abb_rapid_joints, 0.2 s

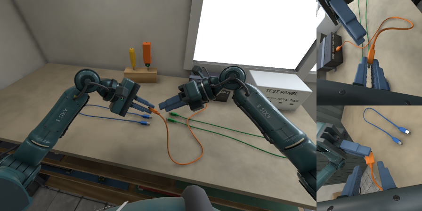R joints 54 18 -48 91 -86 73 12, 457 71 165, -14 83 -53, 61 -35 -71, 34. L joints 27 37 -16 116 -102 80 -91, 460 128 145, 28 -74 -61, -62 35 -70, 10. Torso joints 371. Base. Head 13 42. Camera 111 18 485, 73 16 -67, 22 -98 0
T_ROB_R: MoveAbsJ [54.3,17.9,-48.1,90.8,-86.0,73.1,12.2], vmax, fine, tool0;
T_ROB_R: g_MoveTo 33.9;
T_ROB_L: MoveAbsJ [27.2,36.6,-15.8,115.7,-101.6,80.0,-91.4], vmax, fine, tool0;
T_ROB_L: g_MoveTo 9.9;
Set_torso [370.6];
Set_base [0.0,0.0,0.0];
Set_head [12.6,42.0];

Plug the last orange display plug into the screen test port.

T_ROB_R: MoveAbsJ [53.9,16.4,-49.2,89.7,-87.2,71.8,11.9], vmax, fine, tool0;
T_ROB_L: g_MoveTo 0.0;
